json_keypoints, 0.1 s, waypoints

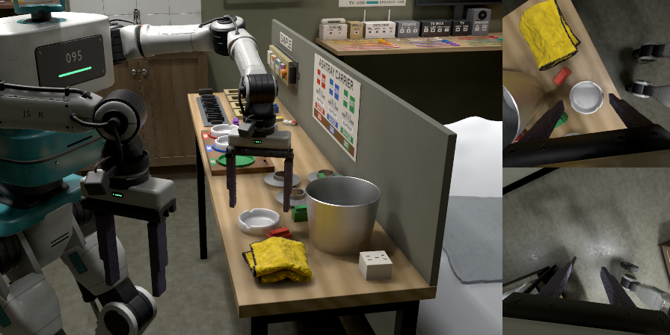R 549 -347 128, 0 0 -100, -100 -9 0, 70. L 535 114 61, 0 0 -100, -97 -26 0, 110. Base. Camera 1042 -943 606, -42 83 -36, 90 45 0
{"right": {"points": [548.9, -347.0, 247.7, 593.7, -343.2, 127.7, 504.1, -350.9, 127.7]}, "left": {"points": [534.8, 114.2, 181.4, 472.1, 97.2, 61.4, 597.4, 130.7, 61.3]}, "base": [0.0, 0.0, 0.000]}

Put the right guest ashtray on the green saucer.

{"right": {"points": [548.5, -347.7, 247.7, 593.6, -343.5, 127.8, 503.9, -351.3, 127.7]}, "left": {"points": [534.5, 113.5, 163.1, 471.9, 96.1, 43.2, 597.1, 129.9, 43.1]}}
